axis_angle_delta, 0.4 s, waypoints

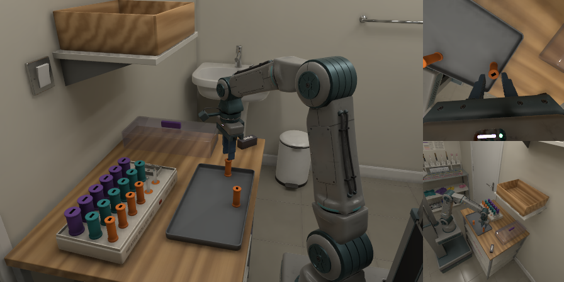R 372 -333 912, 0 0 -100, 55 -83 0, 33. Base. Camera 234 599 1450, 18 -87 -46, -98 -21 1

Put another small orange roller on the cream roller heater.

position: -0.1 0.0 -3.9; rotation: -0.08 -0.65 -0.76 0.4
